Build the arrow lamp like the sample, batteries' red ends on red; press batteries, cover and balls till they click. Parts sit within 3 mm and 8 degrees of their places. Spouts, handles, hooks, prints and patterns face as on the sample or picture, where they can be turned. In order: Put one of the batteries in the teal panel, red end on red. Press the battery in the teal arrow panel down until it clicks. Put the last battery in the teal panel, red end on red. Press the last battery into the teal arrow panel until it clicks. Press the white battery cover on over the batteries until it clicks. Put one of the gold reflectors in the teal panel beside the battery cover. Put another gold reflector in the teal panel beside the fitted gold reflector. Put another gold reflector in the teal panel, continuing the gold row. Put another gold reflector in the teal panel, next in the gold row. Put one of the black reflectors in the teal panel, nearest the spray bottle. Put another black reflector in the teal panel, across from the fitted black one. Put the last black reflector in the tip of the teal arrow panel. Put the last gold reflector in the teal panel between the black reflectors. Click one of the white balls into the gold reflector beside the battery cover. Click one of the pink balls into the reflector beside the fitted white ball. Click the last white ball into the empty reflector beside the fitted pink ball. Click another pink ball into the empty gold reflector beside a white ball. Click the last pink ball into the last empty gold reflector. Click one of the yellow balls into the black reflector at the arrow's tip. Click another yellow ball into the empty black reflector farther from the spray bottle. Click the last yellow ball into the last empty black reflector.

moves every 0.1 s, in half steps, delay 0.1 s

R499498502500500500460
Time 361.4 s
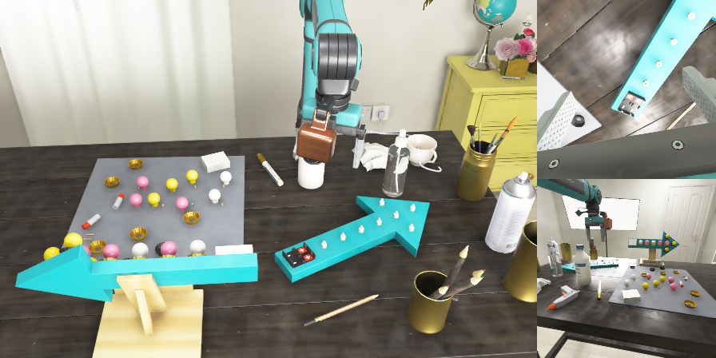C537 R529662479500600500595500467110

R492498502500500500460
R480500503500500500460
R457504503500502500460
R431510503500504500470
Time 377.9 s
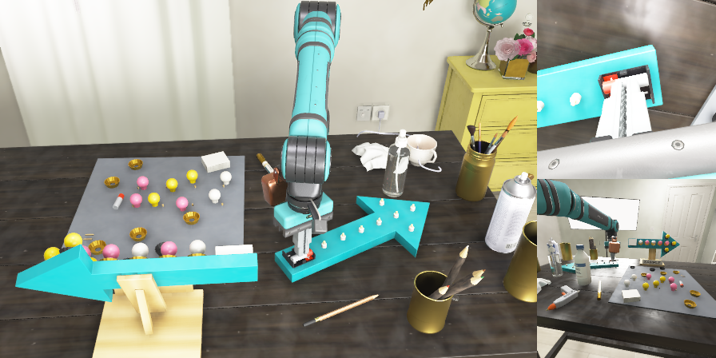C537 R515698446500600500413500450003

R499508502
R499508502
R499508502
R499510502
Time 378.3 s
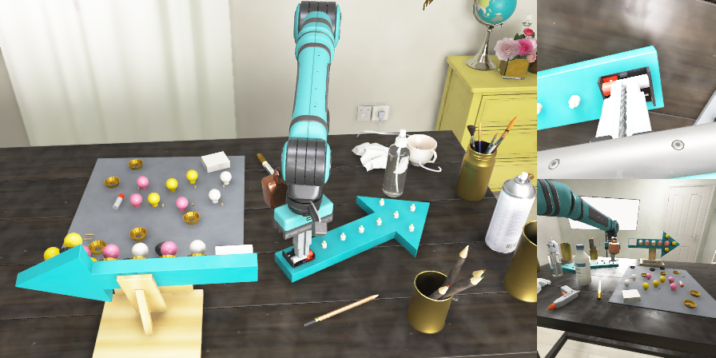C537 R515699446500600500413500450003

R500512502
R500512502
R500510502
hold
R499510502
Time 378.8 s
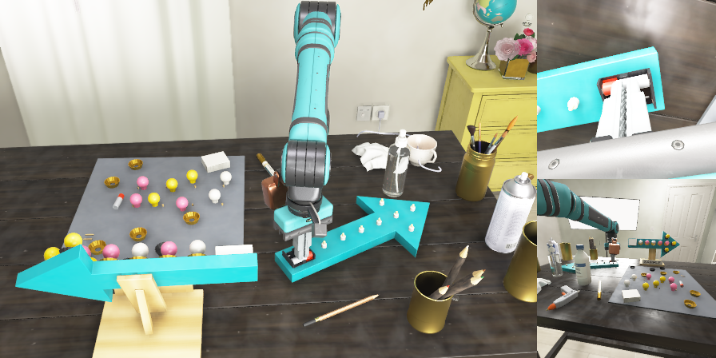C537 R515700446500600500413500450003

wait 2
R499498502
R499484502
R491462506500498500500
R482442511500494500500
R464438520500486500500
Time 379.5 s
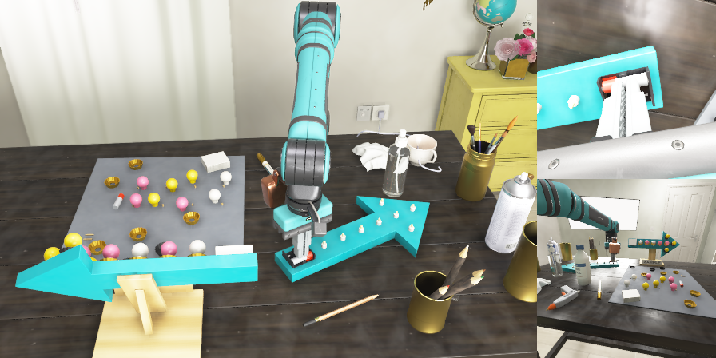C537 R514696446500600500414500450003

R447450528500476500521
R434466533500466500500
R427476537500456500500
R423484538500452500500
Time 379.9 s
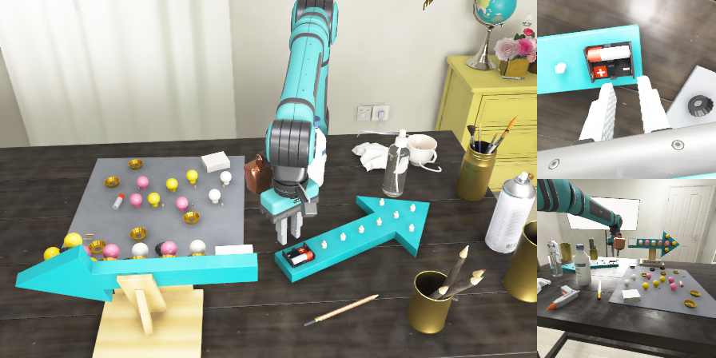C537 R505690451500600500422500437024

R423488538500448500500
R423492538500448500500
R423494538500446500500
R423496538500446500500
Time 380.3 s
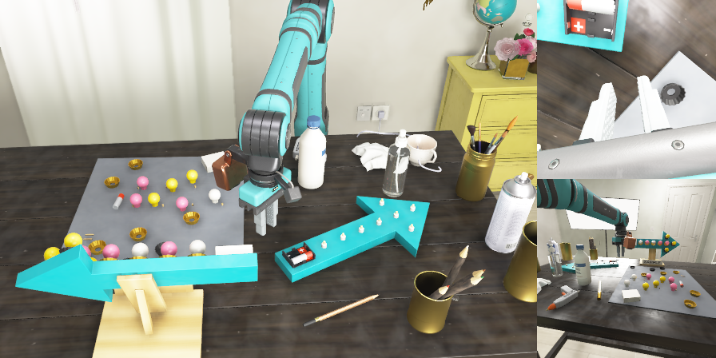C537 R493689456501600500443500418024

R422496541500446502500
R424496540499448502500
R424496540499448502500
R423496538498448500500
